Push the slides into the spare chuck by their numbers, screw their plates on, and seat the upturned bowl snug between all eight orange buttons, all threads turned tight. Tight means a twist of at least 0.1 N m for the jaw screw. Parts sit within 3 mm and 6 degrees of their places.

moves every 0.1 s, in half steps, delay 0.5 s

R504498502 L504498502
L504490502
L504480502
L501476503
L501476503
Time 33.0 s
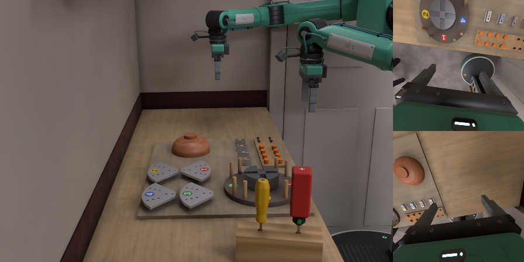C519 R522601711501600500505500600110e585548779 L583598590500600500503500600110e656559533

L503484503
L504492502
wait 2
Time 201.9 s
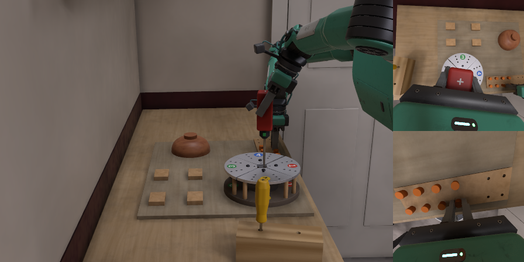C519 R569653646500600500500500600017e591583735 L543593561452587509518500598042e585524466

hold
L502508498
hold
hold
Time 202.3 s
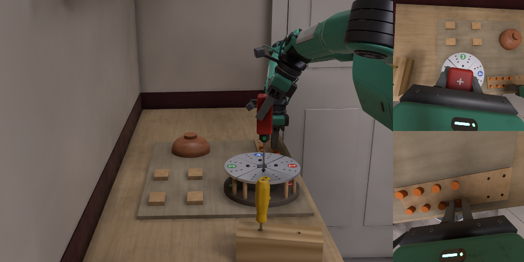C519 R569653646500600500500500600017e591583735 L543595560451587509518500598042e584526466

L502510498
hold
hold
hold
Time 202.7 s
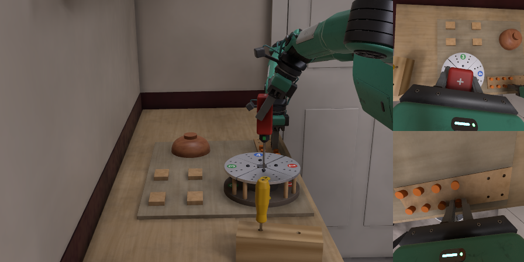C519 R569653646500600500500500600017e591583735 L543595561451587508518501598042e584526467

hold
hold
hold
hold
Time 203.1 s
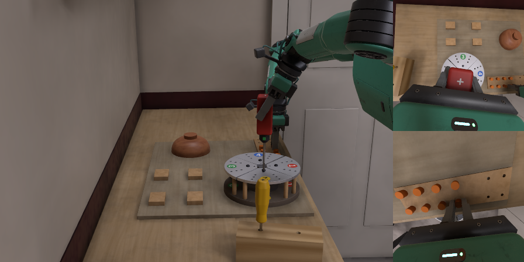C519 R569653646500600500500500600017e591583735 L543595561451587509518501598042e584526467

hold
L504508498
hold
hold
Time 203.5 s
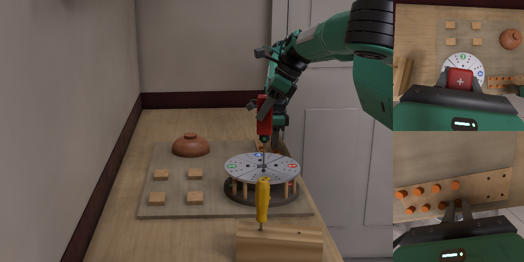C519 R569653646500600500500500600017e591583735 L543596561451587509518501598042e584526467

L502508500
hold
hold
L502508498
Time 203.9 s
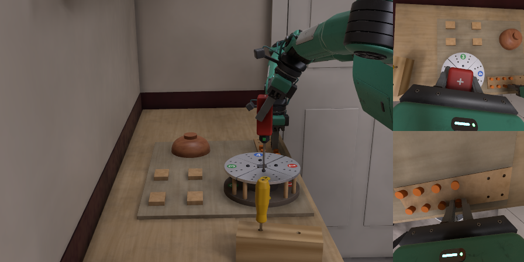C519 R569653646500600500500500600017e591583735 L543596560451587509518501598042e584526467

hold
hold
hold
hold
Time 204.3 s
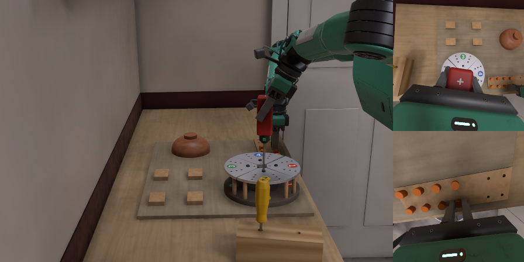C519 R569653646500600500500500600017e591583735 L543596561451587508518501598042e584526467

L504508498
hold
hold
hold
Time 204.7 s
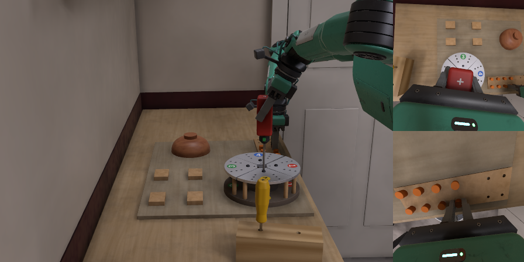C519 R569653646500600500500500600017e591583735 L543596561451587509518501598042e584526467

L502510500
hold
hold
hold
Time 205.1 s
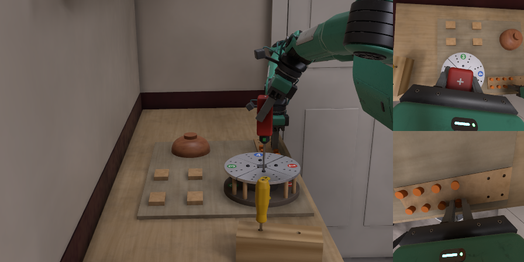C519 R569653646500600500500500600017e591583735 L543596560451587508518501598042e584526467

hold
hold
hold
hold
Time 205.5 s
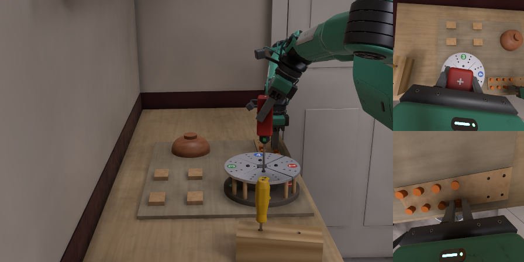C519 R569653646500600500500500600017e591583735 L543596560451587508516501599042e584526467

L504506500
L504502500
L502498500500498498500
L502494498500492500500
L504484498500490500500e500484508
L504474498500490500500
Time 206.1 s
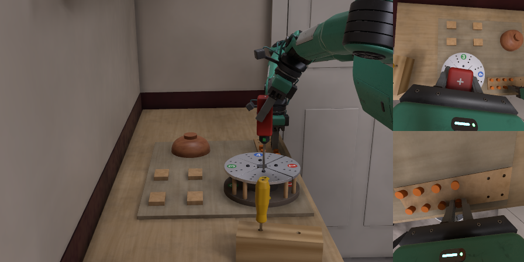C519 R569653646500600500500500600017e591583735 L543596560451587507516501599042e584526467

L504478498
hold
hold
hold
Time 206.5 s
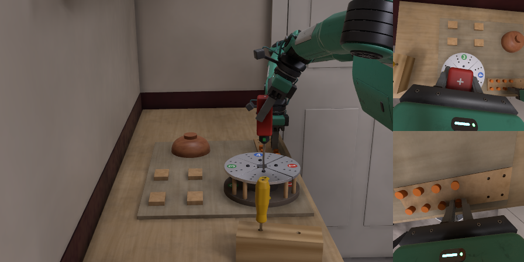C519 R569653646500600500500500600017e591583735 L542596560451587506513501599042e583526468

hold
R502488498 L508484494
R502476498 L515472483
R502462500 L532472454
R502454494 L546480425500504500500e572514424
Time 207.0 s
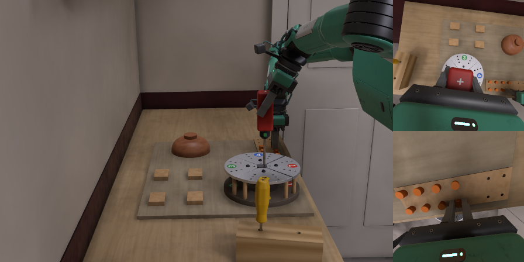C519 R569653646500600500500500600017e591583735 L543593560451587504509501600042e584523469

R490444470 L551490399e599530403
R475438443 L548498381502504500500e625552395
R457444412 L536502374500504500500
R446456391 L527502372500504500500
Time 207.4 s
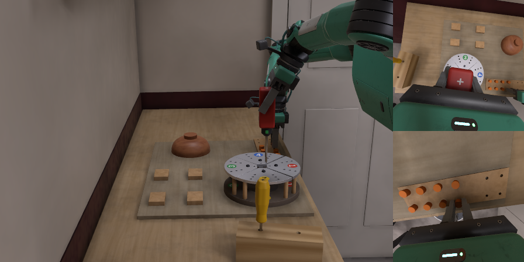C519 R569651646500600500500500600017e591582735 L544590559451587504509501600042e586522467

R442464383e400498389 L517504373500504500500
R442468383e412492384 L507504373500504500500
R442472385 L496504376498504500500
R444476389 L488508382498504500500
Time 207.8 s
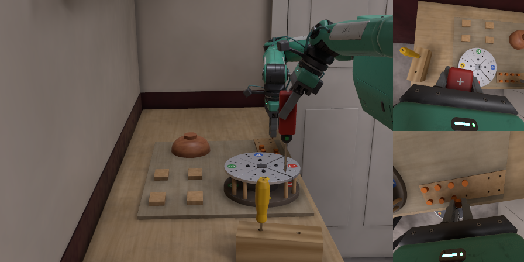C519 R565637638500600500500500600017e584579731 L555588534451587506512500599042e608529446

R451484402 L481514401
R458492420 L480518423500502500500
R471506449 L486520457
R487516475 L495522484
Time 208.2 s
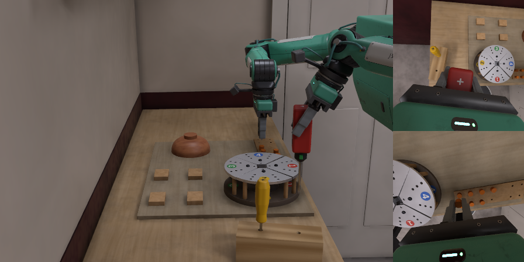C519 R553631615500600500500500600017e562579707 L557589509451587508515500599042e640549431

R498516494 L500514500498500500500
R502510502 L502504504
hold
hold
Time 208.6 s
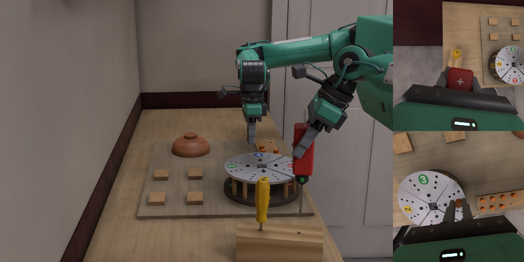C519 R542627592500600501500499600017e551578685 L553593486452587509518500598042e656560430

hold
hold
hold
R502498506 L502496506
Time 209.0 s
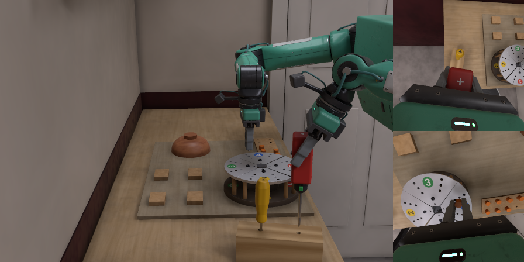C519 R540630589500600500500500600017e551579681 L552597484452587509518500598042e657561430

R502498508 L502496508
hold
hold
hold
hold
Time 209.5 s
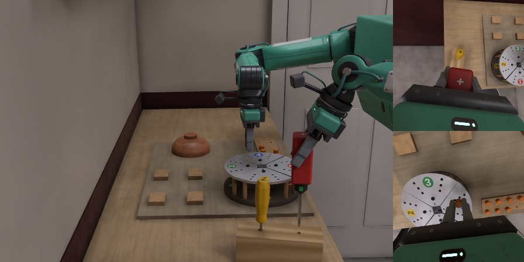C519 R540630589500600500500500600017e551579681 L552597484452587509518500598042e657561430

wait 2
R502510502 L504506502
R502520502 L504516502
R502520502 L502518502
R502514500 L502516502
R502512502 L504514502
R502512502 L504512502
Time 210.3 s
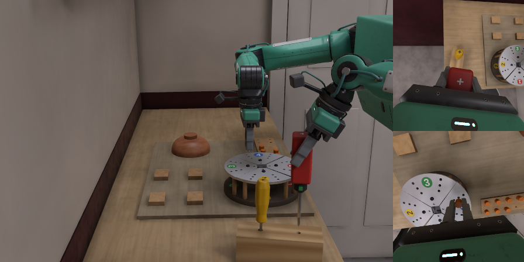C519 R540630589500600500500500600017e551579682 L552597485452587509518500598042e656561430

hold
hold
hold
R502498502500500500514 L502512504
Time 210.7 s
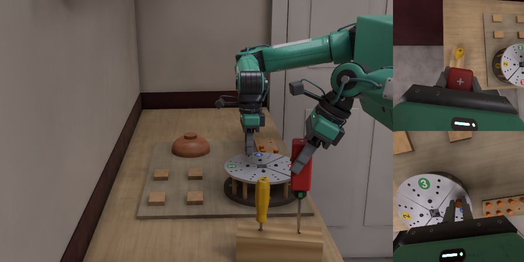C519 R540635589500600500500500600017e551581681 L552602484452587509518500598042e657561430

L502530504
L502540502
L504542502
L504532504
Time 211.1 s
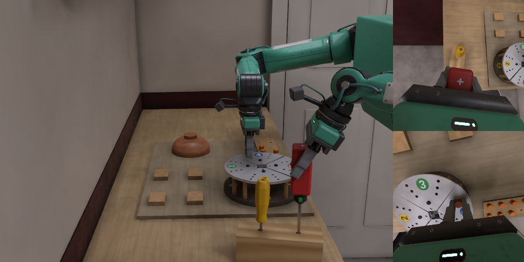C519 R540636589500600500500500600017e551582681 L552604484452587509518500598042e657562430

L504522504
L504516502
L502510502
L502502502
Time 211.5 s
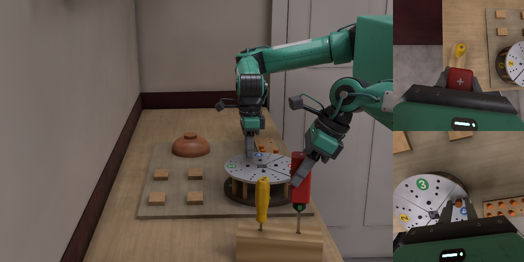C519 R540636589500600500500500600031e551582681 L552609485452587509518500598042e657562430

hold
hold
L502500502500500500528
hold
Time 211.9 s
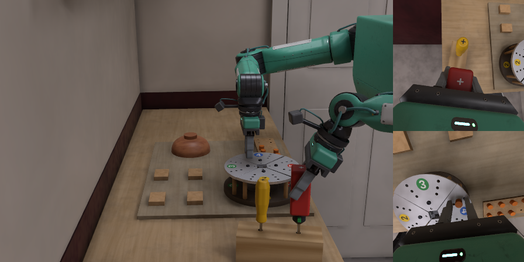C519 R540636589500600500500500600031e551582681 L552617485452587509518500598042e657562430

hold
hold
hold
hold
R502478502 L512480501
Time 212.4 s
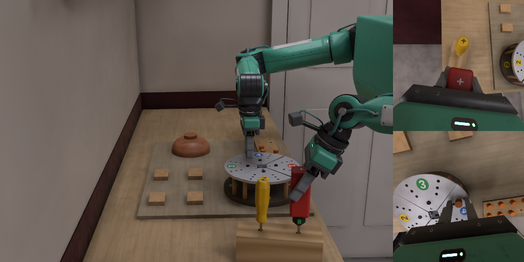C519 R540636589500600500500500600031e551582681 L552617485452587509518500598042e657562430

R502460508 L524458499
R512458529 L538434496e538520506
R521470559 L544422494e540526504
R531488595 L538432498e526522505
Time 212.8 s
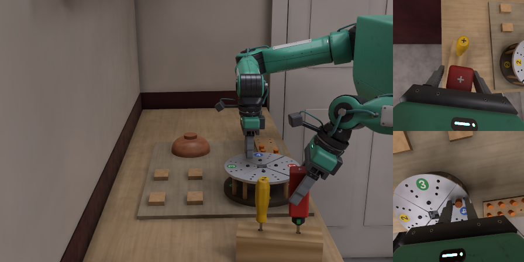C519 R540636589500600500500500600031e551582681 L552618485452587509518500598070e657562430

R536504622 L526452501e514510501
R541518632 L514472501
R543528634 L508488500
R543538630 L504494500
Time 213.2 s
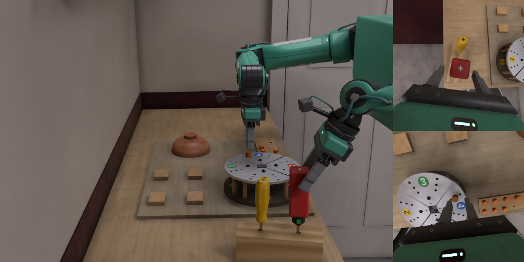C519 R541630592500600500500500600031e551579684 L557610483452587509518500598070e663565430

R541546624
R533560602
R524568575
R512564539
